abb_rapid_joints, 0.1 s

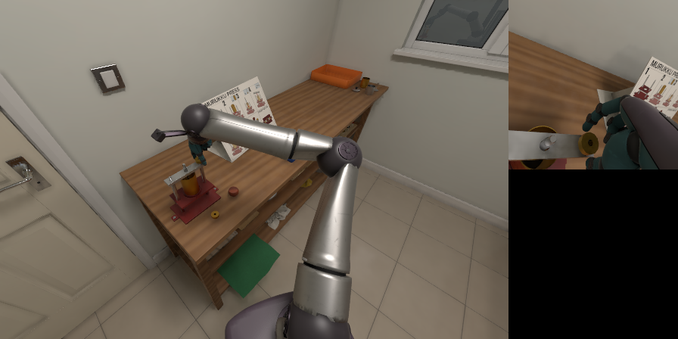R joints 31 61 100 89 -92 79 58, 592 179 196, 0 0 -100, 100 10 0, 15, tips 3 26 125, 28 67 125, 7 44 69, -10 42 62, -21 41 57. Torso joints 619. Base. Camera 23 132 650, 70 -19 -68, -26 -97 0
MoveAbsJ [30.6,60.5,100.2,88.5,-91.6,79.2,57.8], vmax, fine, tool0;
g_MoveTo 15.1;
Set_thumb [2.7,25.8,125.0];
Set_index [28.4,67.4,125.4];
Set_middle [6.7,44.4,69.3];
Set_ring [-10.2,41.5,62.3];
Set_little [-21.2,40.7,56.6];
Set_torso [618.6];
Set_base [0.0,0.0,0.0];

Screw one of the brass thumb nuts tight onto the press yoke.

g_MoveTo 1.8;
Set_thumb [1.4,36.4,123.9];
Set_index [30.1,56.9,123.8];
Set_middle [6.7,44.4,68.8];
Set_little [-21.2,40.7,56.3];
Set_base [-0.1,-0.2,0.0];
